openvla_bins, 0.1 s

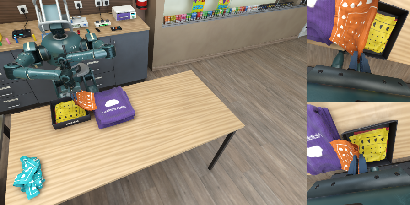R -534 -28 1252, -11 63 77, -90 27 -34, 5. L -594 -122 1341, -1 76 64, -90 27 -34, 9. Base. Camera 1102, 6 -69 -72

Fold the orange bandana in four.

122 132 128 128 128 128 10 122 132 128 128 130 128 12 128 128 128
